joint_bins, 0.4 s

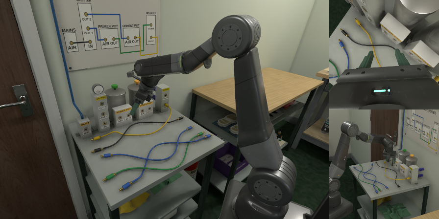R joints 10 33 74 15 51 -36, 654 -120 962, 41 14 -90, 32 -95 0, 63. Torso joints 367. Camera 178 518 1398, 39 -78 -48, -88 -46 4

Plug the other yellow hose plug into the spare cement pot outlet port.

105 143 101 137 148 97 195 128
